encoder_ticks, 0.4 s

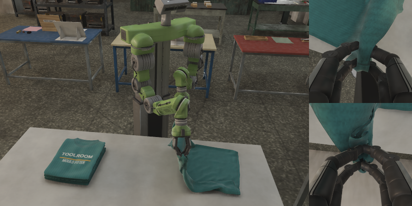R joints 4 -7 64 68 125 126 65, 584 -280 282, 38 -20 -91, 47 88 0, 0, tips 18 0 146, 18 8 148, -18 6 146, -18 -5 146. L joints -54 -42 79 92 107 150 -125, 315 -57 285, 29 -12 -95, -37 -93 0, 0, tips 18 6 147, 18 -8 148, -18 -7 148, -18 4 146. Torso joints 809. Base. Camera 1313 -945 1160, -71 48 -51, 55 83 1
2097,1964,2775,2826,3472,3487,2785,0,18,0,146,18,8,148,-18,6,146,-18,-5,146,1429,1570,2949,3099,3271,3759,624,0,18,6,147,18,-8,148,-18,-7,148,-18,4,146,809,0,0,2048

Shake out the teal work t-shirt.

2098,1965,2775,2825,3471,3487,2784,0,18,33,119,18,-42,105,-18,-40,107,-18,40,107,1430,1571,2948,3098,3271,3759,624,0,18,-31,120,18,43,104,-18,43,104,-18,-42,106,809,0,0,2048
